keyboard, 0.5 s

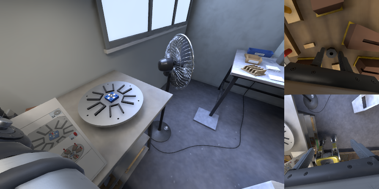R 289 66 141, 0 100 0, 88 0 -47, 110. L -534 442 229, 0 100 0, -43 0 90, 41. Base. Head 28 41. Camera 1351, 0 65 76, 100 0 0

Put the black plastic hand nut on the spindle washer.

L> f5 x40
